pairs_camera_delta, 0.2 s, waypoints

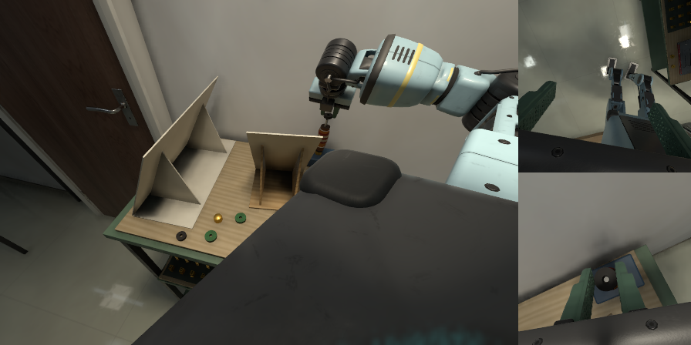R 218 -188 660, 24 25 94, 89 33 -32, 26. L -312 198 41, 0 70 71, 70 -51 50, 110. Base. Head -46 46. Camera 556, 0 -70 -71

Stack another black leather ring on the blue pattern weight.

R: position x=+0 y=+7 z=+7 grip=-5 | L: position x=+0 y=+0 z=+0
